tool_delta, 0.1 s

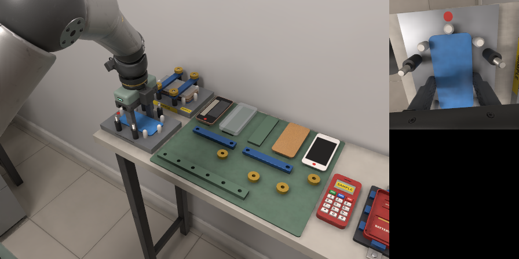R -163 559 680, 0 100 0, 56 0 83, 57. Base. Camera 1439, -2 66 75, 100 4 0

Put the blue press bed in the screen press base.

R499500500500500500510 B500500500
